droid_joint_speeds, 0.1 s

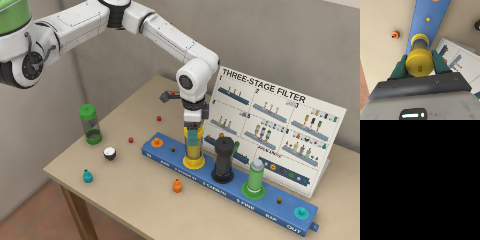R joints -3 86 109 101 -82 -73 -31, 621 -317 162, 0 0 -100, 93 36 0, 59. Torso joints 505. Base. Camera -144 -689 1002, 65 35 -68, 45 -89 -3

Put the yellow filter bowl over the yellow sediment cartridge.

[0.03, 0.06, 0.08, -0.01, -0.05, 0.10, 2.18, 0.42, 0.007, 0.000, 0.000, 0.00]
